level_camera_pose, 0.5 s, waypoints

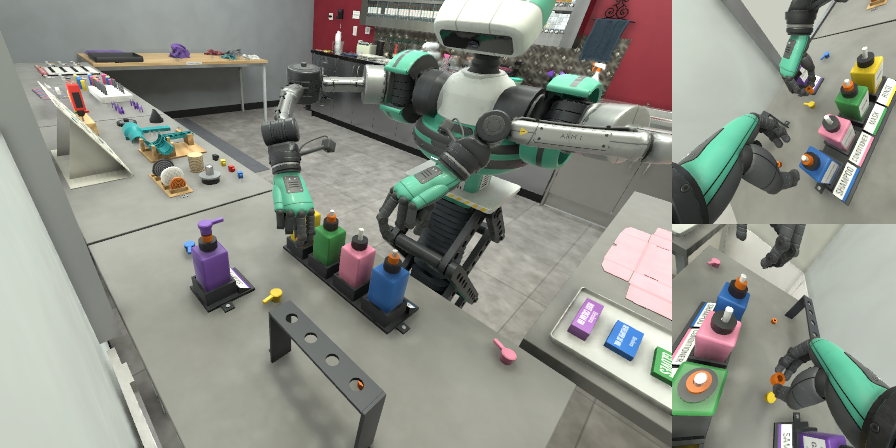R -45 407 581, -1 100 -1, 38 -1 -93, 12, tips 15 33 124, 24 62 125, 6 58 125, -10 41 58, -21 40 53. L 153 330 519, 0 100 0, 98 0 21, 44, tips 16 -17 124, 24 -76 126, 6 -76 125, -10 -40 66, -21 -39 60. Base. Camera 561, 4 53 84, 100 -8 0
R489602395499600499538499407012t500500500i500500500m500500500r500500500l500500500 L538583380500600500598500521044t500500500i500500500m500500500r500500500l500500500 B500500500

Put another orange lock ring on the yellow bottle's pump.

R489588430500600500538500408000t501511497i499495498m500494497r499501499l500501498 L538583380500600500598500521043i500499500
